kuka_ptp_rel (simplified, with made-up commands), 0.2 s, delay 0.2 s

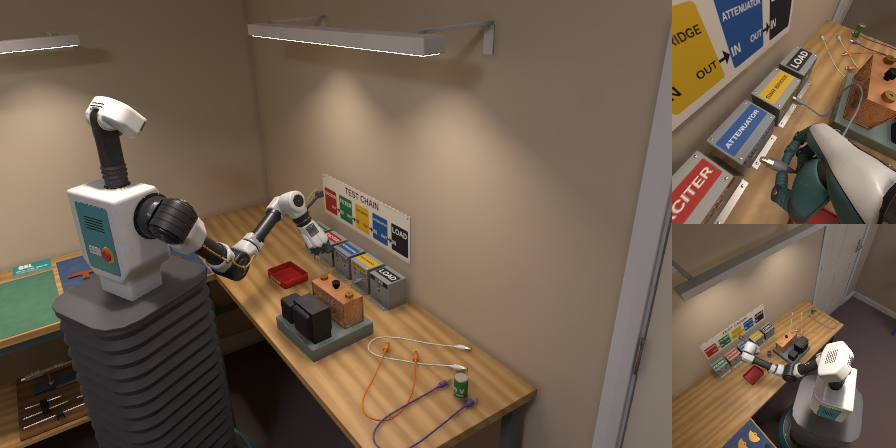R joints 38 -9 75 -31 -100 113, 592 -237 115, 44 19 -88, -28 -90 -34, 2, tips 19 34 106, 19 57 108, 6 45 62, -10 43 55, -22 42 50. Torso joints 363. Base. Camera -800 -1256 997, 75 51 -41, 54 -84 -6

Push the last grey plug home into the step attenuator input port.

PTP_REL {A1 1.76, A2 0.04, A3 -8.94, A4 -1.73, A5 3.51, A6 4.85}
GRIP(0.0)
